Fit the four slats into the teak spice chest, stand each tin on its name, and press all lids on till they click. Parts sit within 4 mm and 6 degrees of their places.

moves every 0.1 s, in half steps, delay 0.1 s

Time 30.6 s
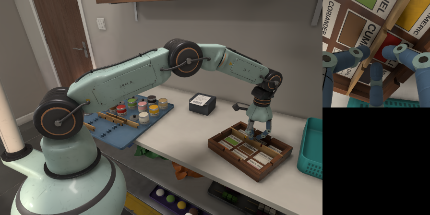C530 R583633419497600498583504555017t500482646i514509646m486508646e505535399

R410482537498494504500
R406496539497494508500
R406500539499494508500
R404500539499492508500
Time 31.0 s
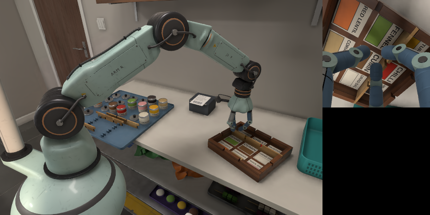C530 R565630426495600497581506558018t500482646i514508646m485509646e498523403

R404500539499492508500
R406500539499492508500
R404500541499492508500
R404500539499492508500
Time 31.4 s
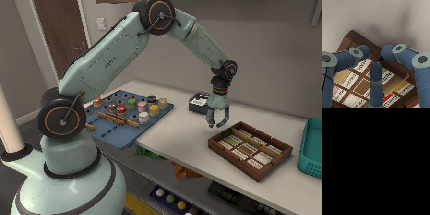C530 R544630434490599496577510563018t500482646i514508646m485509646e488513408

R404500539499492508500
R404500539499492508500
R406500539501492508500
R406500539501492508500
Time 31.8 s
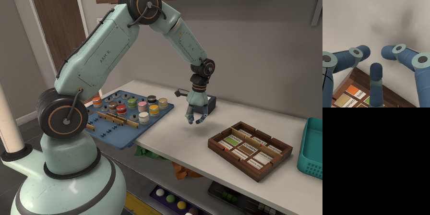C530 R522629443486599494572514568018t500482646i514508646m485509646e479507413

R406500539499492508500
R404500539499492508500
R404500539501492508500
R404500539501494508500
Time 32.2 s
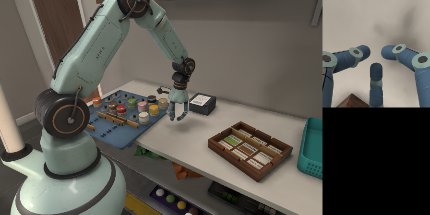C530 R501629451481598493567518572018t500482646i514508646m485509646e470503417

R404500539501494508500
R404500539501492508500
R404500539501492508500
R404500541501492508500
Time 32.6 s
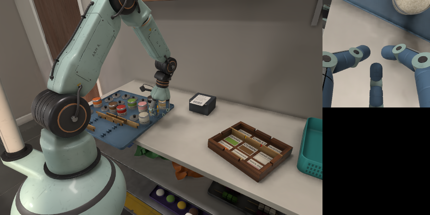C530 R480629460477597492562521576018t500482646i514508646m485509646e461501422

R404500539501492508500
R406500539501492508500
R404502539501494508500
R404504539501494508500
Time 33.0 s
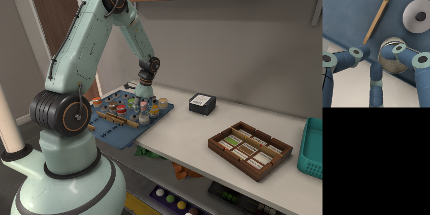C530 R459629468472596491556524579018t500482646i514508646m485509646e452500427

R408508537501496506500
R422514533502498504500
R444522523
R467520513
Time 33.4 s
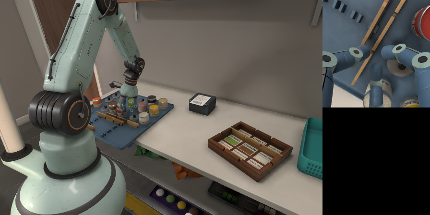C530 R439631476469595490553525581018t500482646i514508646m485509646e443502432

R487510507
hold
hold
hold
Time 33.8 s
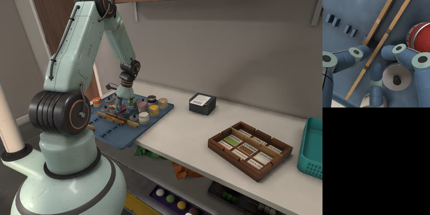C530 R434634478469594491553525581018t500482646i514508646m485509646e442504435

R500526500498498500500
R500550502t500504500i496498500m503498500
R500550502
R500536500t500504500i496498500m504498500
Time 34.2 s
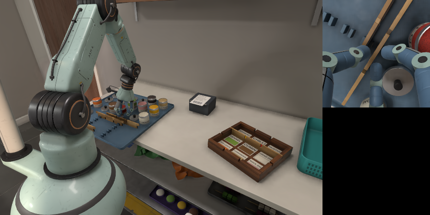C530 R434639478469594489552526581017t500483646i514508646m485509646e442508438

R500520500500500500500t500504500i496498500m504498500
Rt500499500i496497500m504498500
Ri501500500m504498500
Rm504497500
